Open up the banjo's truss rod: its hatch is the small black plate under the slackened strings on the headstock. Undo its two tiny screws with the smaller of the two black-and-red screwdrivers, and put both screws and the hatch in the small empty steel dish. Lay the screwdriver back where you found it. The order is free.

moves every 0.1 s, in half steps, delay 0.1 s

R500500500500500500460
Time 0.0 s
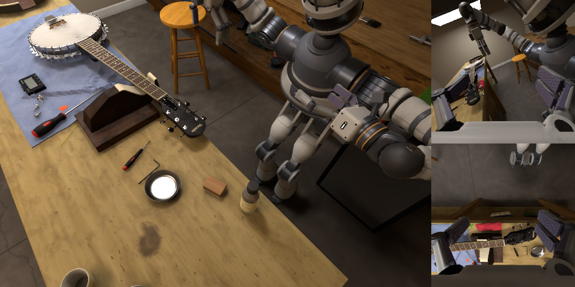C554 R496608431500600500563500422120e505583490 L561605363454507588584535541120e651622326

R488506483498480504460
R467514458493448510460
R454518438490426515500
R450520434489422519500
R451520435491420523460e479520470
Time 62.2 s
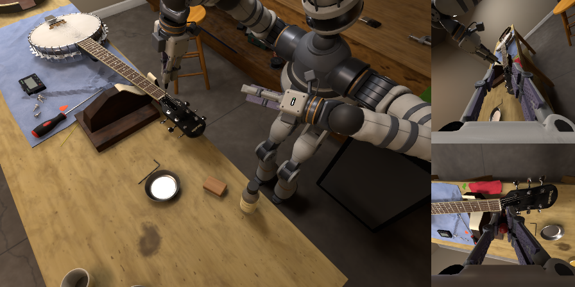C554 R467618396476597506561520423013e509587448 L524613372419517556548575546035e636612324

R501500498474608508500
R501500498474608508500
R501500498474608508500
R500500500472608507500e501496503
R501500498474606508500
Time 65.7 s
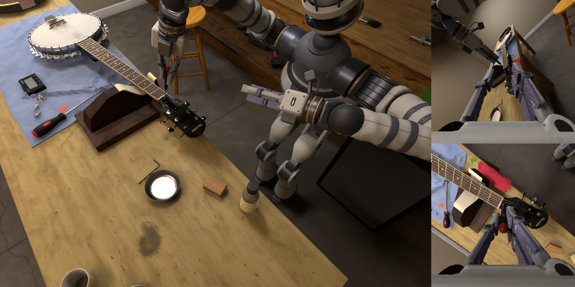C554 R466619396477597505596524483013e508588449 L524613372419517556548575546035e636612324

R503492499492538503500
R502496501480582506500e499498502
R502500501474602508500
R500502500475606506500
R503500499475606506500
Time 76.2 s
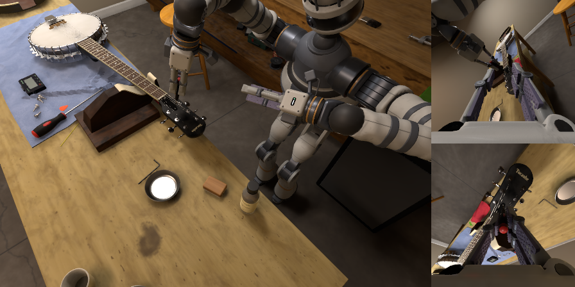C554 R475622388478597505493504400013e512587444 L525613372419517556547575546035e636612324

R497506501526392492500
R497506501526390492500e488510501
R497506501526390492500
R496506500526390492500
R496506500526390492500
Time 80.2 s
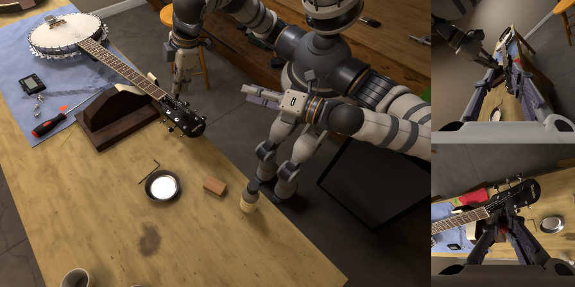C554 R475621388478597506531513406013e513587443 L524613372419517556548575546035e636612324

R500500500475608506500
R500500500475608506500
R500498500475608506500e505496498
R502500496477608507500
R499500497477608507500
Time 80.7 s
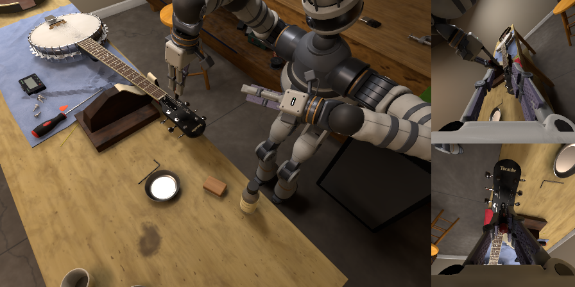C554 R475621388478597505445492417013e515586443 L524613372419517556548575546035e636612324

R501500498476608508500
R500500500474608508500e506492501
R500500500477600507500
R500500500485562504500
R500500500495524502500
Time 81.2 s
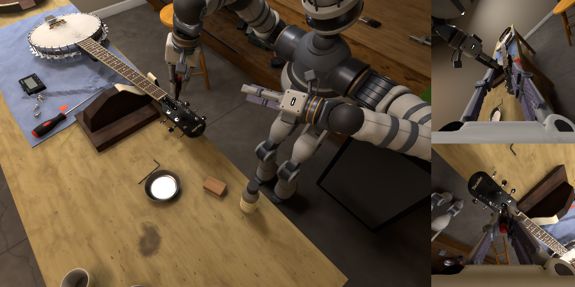C554 R475621388478597506403477508013e517585442 L524613372419517556548575546035e636612324

hold
hold
R500504500
R500506500
R497506501
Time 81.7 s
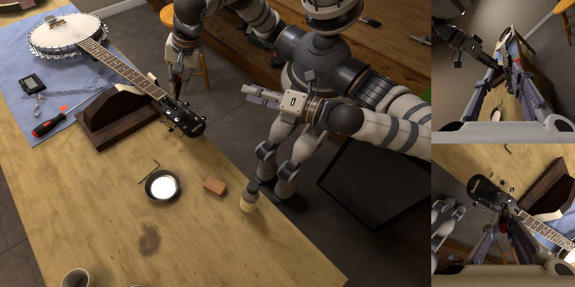C554 R475622388478597506403477513013e518584442 L524613372419517556548575546035e636612324

R496506500501494498500
R498506499511456496500
R500506500520416496500
R497506501523396493500e484506510
R496506503524392492500
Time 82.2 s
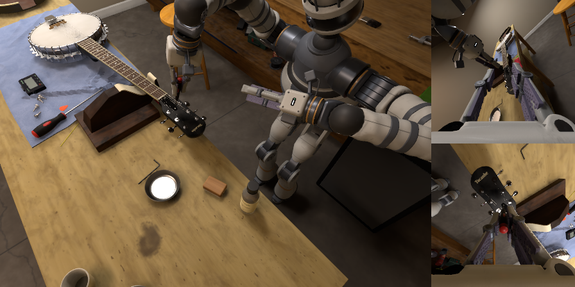C554 R475622388477597506406479472013e517584442 L525613372419517556548575546035e636612324

R497506501526390492500
R497506501526390492500
R497506501526390492500
R497506501526390492500e484510506
R497506501526390492500
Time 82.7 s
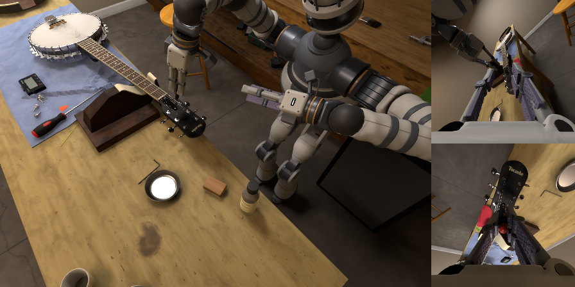C554 R475622388478597506473499404013e514586444 L525613372419517556548575546035e636612324

R496506503524390492500
R497506501524392492500
R498506499526390492500
R498506499528390493500e488514497
R498506499526390492500
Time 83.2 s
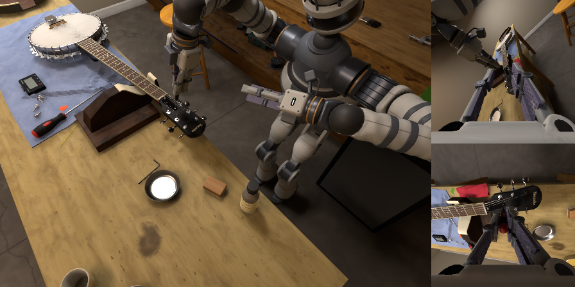C554 R475622388478597505558518420013e512587444 L525613372419517556547575546035e636612324

R497506501526390492500
R496506500524392492500
R498506499526390492500
R496506498526388492500
R498506499525390494500e489510499
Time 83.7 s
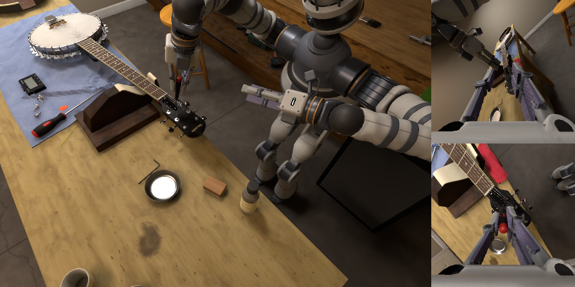C554 R474622388478597505596521520013e510589444 L524613372419517556548575546035e636612324

R498506499525392494500
R498506499526388492500
R498506499526390492500
R498506499525392494500
R498506499525390494500e490510497
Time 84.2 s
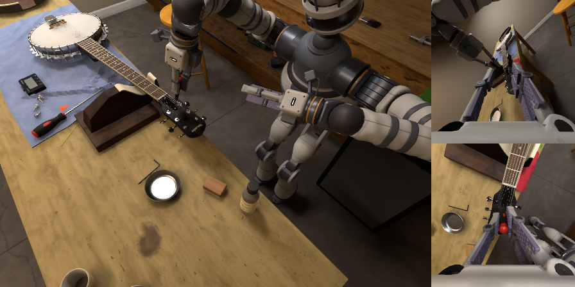C554 R474622388478597505535503593013e509591444 L525613372419517556548575546035e636612324

R498506499526388492500
R498506499526390492500
R500506500525390494500
R500504500522398495500
R500500500515434496500
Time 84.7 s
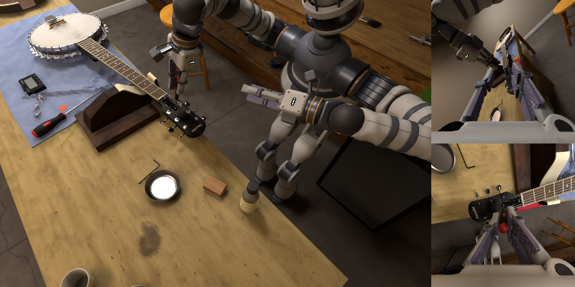C554 R475622388478597505449484584013e508592443 L525613372419517556547575546035e636612324

R501494498505480498500
R501494498492538503500
R500496500482584505500
R500500500477604507500
R497500501475606506500
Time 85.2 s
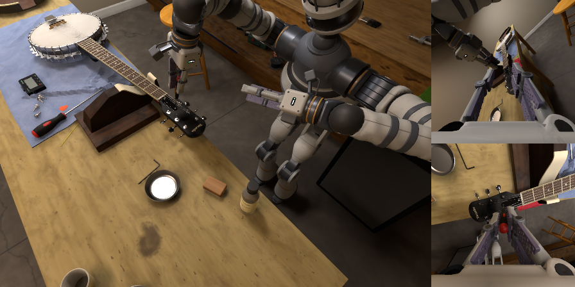C554 R475621388478597506451484585013e509591443 L524613372419517556547575546035e636612324

R499500502475606506500
R499500502475610506500
R500500500477608507500
R500500500475608506500e502498501
R499500502475608506500
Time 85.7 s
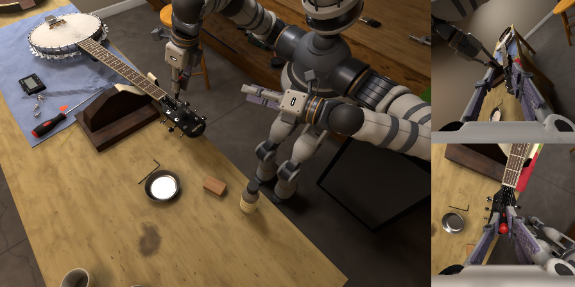C554 R474621388478597506553507584013e511589443 L524613372419517556548575546035e636612324

R499500502475610506500
R502500501475608506500
R503500499477608507500e503498504
R502500501477608507500
R499502502475608506500
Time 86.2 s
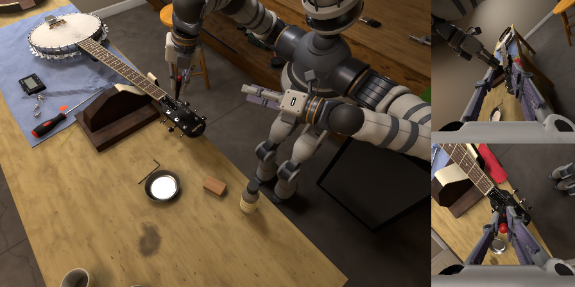C554 R475621388478597506597522499013e512588443 L524613372419517556547575546035e636612324

R500504500475608506500
R502498501475610506500
R502498501475610506500
R500500500475608506500
R500500500475606506500e504496500
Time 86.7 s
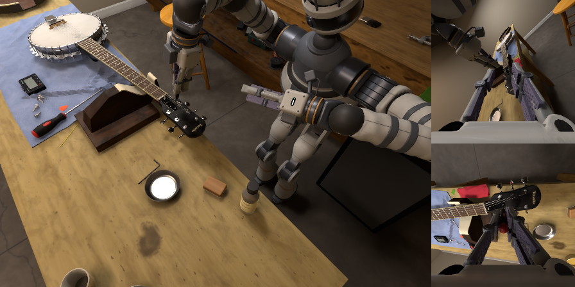C554 R475621388478597506548516414013e514586443 L524613372419517556548575546035e636612324

R501500498477608507500
R501502498477608507500
R503500499474608508500
R503500499474608508500e505494503
R498500499475608506500
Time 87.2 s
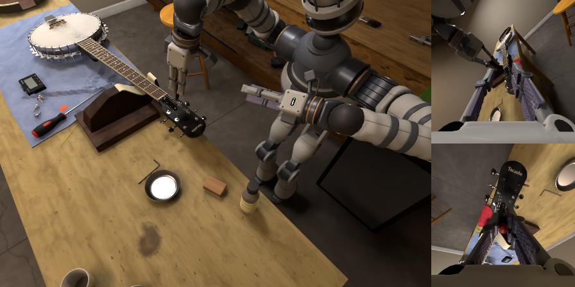C554 R475621388478597506462497408013e516585443 L524613372419517556548575546035e636612324

R498502499475608506500
R498498499475608506500
R500498500475608506500
R501500498477600507500
R499500497487564505500
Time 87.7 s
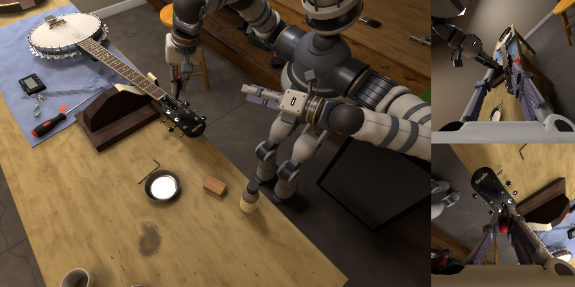C554 R475621388478597506403479493013e519584441 L524613372419517556548575546035e636612324

R500500500495524502500
hold
hold
R500502500
R499504502
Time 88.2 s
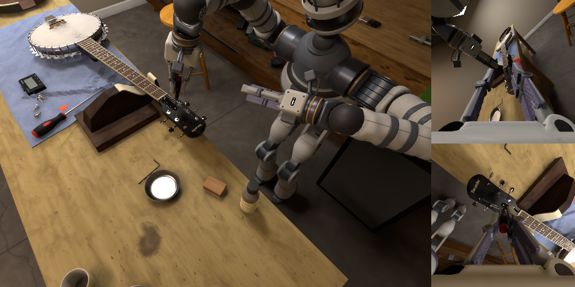C554 R475621388478597505403477513013e520583441 L524613372419517556548575546035e636612324

R499506502e489500504
R497506501501494498500
R498506499511458496500
R500506500520416496500
R500506500525394494500
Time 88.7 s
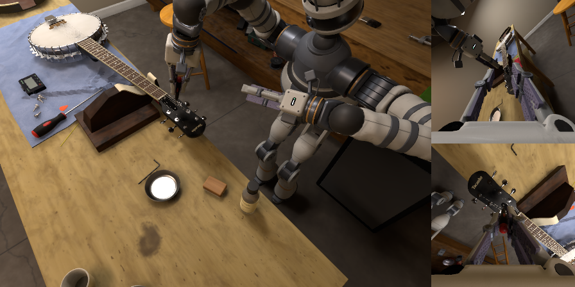C554 R475622388478597506403478492013e518584442 L525613372419517556547575546035e636612324

R496506503524392492500
R496506503524392492500
R497506501526390492500e484508506
R497506501526390492500
R497506501526392492500
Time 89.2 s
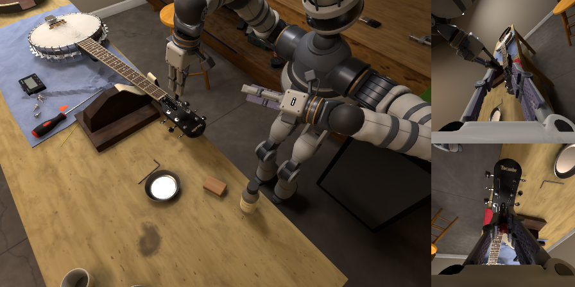C554 R475622388477597505446492416013e516584443 L525613372419517556548575546035e636612324

R498506499526392492500
R498506499526392492500
R498506499526392492500e485512504
R497504501524392492500
R497504501524392492500
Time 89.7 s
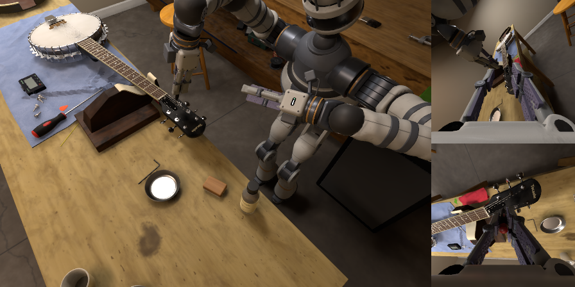C554 R475622388477597506548517414013e514586444 L525613372419517556547575546035e636612324

R498506499526392492500
R498504499526390492500
R498504499526390492500
R498504499526388492500e489512504
R500506500525390494500
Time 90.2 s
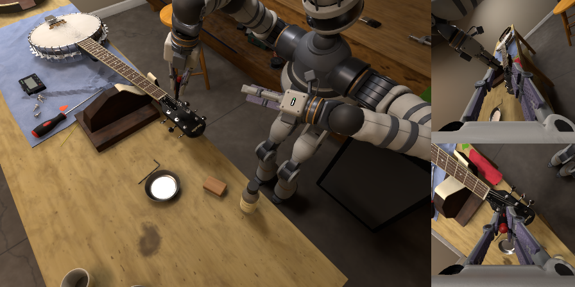C554 R475622388478597506597522498013e512588444 L524613372419517556548575546035e636612324

R498504499526392492500
R498504499526392492500
R498504499526390492500
R498504499526390492500
R498504499526390492500e490512502
